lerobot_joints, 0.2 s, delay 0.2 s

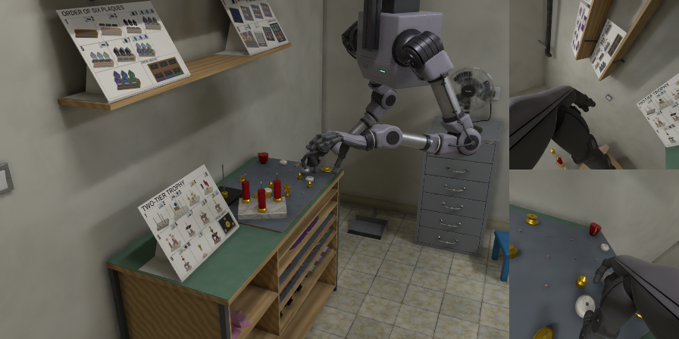R joints -38 10 88 -40 -49 119, 160 -430 62, 15 2 -99, 12 -99 0, 30, tips 16 15 109, 24 78 110, 5 43 74, -11 40 66, -27 38 60. L joints -30 12 136 0 -20 0, 420 286 427, 76 4 -65, -65 20 -73, 96, tips 15 12 123, 26 -105 124, 5 -106 125, -16 -106 122, -40 -102 103. Torso joints 681. Base. Camera 1013 1563 975, -25 -89 -38, -96 29 -4
{"right_j1.pos": -38.0, "right_j2.pos": 10.4, "right_j3.pos": 87.9, "right_j4.pos": -39.5, "right_j5.pos": -48.7, "right_j6.pos": 119.1, "right_grip.pos": 32, "right_thumb_x.pos": 15.7, "right_thumb_y.pos": 15.1, "right_thumb_z.pos": 108.7, "right_index_x.pos": 23.7, "right_index_y.pos": 77.5, "right_index_z.pos": 109.7, "right_middle_x.pos": 5.0, "right_middle_y.pos": 43.4, "right_middle_z.pos": 74.2, "right_ring_x.pos": -11.3, "right_ring_y.pos": 40.2, "right_ring_z.pos": 66.1, "right_little_x.pos": -27.1, "right_little_y.pos": 37.9, "right_little_z.pos": 59.6, "left_j1.pos": -30.0, "left_j2.pos": 12.0, "left_j3.pos": 136.1, "left_j4.pos": 0.0, "left_j5.pos": -20.2, "left_j6.pos": 0.1, "left_grip.pos": 100, "left_thumb_x.pos": 15.0, "left_thumb_y.pos": 12.0, "left_thumb_z.pos": 123.1, "left_index_x.pos": 25.9, "left_index_y.pos": -105.4, "left_index_z.pos": 124.4, "left_middle_x.pos": 5.0, "left_middle_y.pos": -106.2, "left_middle_z.pos": 125.3, "left_ring_x.pos": -16.1, "left_ring_y.pos": -106.4, "left_ring_z.pos": 121.7, "left_little_x.pos": -39.7, "left_little_y.pos": -102.0, "left_little_z.pos": 103.2, "t1.pos": 680.9, "forward.pos": 0.0, "left.pos": 0.0, "turn_left.pos": 0.0}

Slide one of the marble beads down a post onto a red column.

{"right_j1.pos": -36.7, "right_j2.pos": 10.3, "right_j3.pos": 84.3, "right_j4.pos": -40.3, "right_j5.pos": -48.1, "right_j6.pos": 122.1, "right_grip.pos": 31, "right_thumb_x.pos": 15.7, "right_thumb_y.pos": 14.9, "right_thumb_z.pos": 108.7, "right_index_x.pos": 24.2, "right_index_y.pos": 77.5, "right_index_z.pos": 109.7, "right_middle_x.pos": 5.0, "right_middle_y.pos": 43.5, "right_middle_z.pos": 73.8, "right_ring_x.pos": -11.3, "right_ring_y.pos": 40.2, "right_ring_z.pos": 66.2, "right_little_x.pos": -27.4, "right_little_y.pos": 38.1, "right_little_z.pos": 59.2, "left_j1.pos": -30.0, "left_j2.pos": 12.0, "left_j3.pos": 136.1, "left_j4.pos": 0.0, "left_j5.pos": -20.2, "left_j6.pos": 0.1, "left_grip.pos": 100, "left_thumb_x.pos": 15.0, "left_thumb_y.pos": 12.0, "left_thumb_z.pos": 123.1, "left_index_x.pos": 25.9, "left_index_y.pos": -105.4, "left_index_z.pos": 124.4, "left_middle_x.pos": 5.0, "left_middle_y.pos": -106.2, "left_middle_z.pos": 125.3, "left_ring_x.pos": -16.1, "left_ring_y.pos": -106.4, "left_ring_z.pos": 121.7, "left_little_x.pos": -39.7, "left_little_y.pos": -102.0, "left_little_z.pos": 103.2, "t1.pos": 680.9, "forward.pos": 0.0, "left.pos": 0.0, "turn_left.pos": 0.0}
